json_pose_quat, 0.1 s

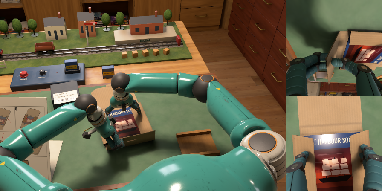R 635 -25 32, 31 -6 -95, -8 -100 4, 126, tips 0 -75 145, 12 74 147, -12 74 146. L 470 37 58, 0 -42 -91, 100 -5 3, 0, tips 0 2 126, 12 -13 128, -12 -16 129. Base. Camera -270 212 920, 72 -26 -65, -35 -94 0
{"right": {"position": [0.635, -0.025, 0.032], "rotation": [0.026, 0.986, -0.038, 0.160], "gripper": 0.126, "thumb": [0.000, -0.075, 0.145], "index": [0.012, 0.074, 0.147], "middle": [-0.012, 0.074, 0.146]}, "left": {"position": [0.470, 0.037, 0.058], "rotation": [0.157, 0.709, 0.672, -0.146], "gripper": 0.000, "thumb": [0.000, 0.002, 0.126], "index": [0.012, -0.013, 0.128], "middle": [-0.012, -0.016, 0.129]}, "base": [0.000, 0.000, 0.000]}

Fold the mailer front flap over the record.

{"right": {"position": [0.635, -0.024, 0.027], "rotation": [0.024, 0.991, -0.037, 0.125], "thumb": [0.000, -0.074, 0.145], "middle": [-0.012, 0.071, 0.148]}, "left": {"position": [0.475, 0.037, 0.058], "rotation": [0.152, 0.711, 0.670, -0.149], "thumb": [0.000, -0.011, 0.117], "index": [0.012, 0.000, 0.122], "middle": [-0.012, -0.003, 0.123]}}
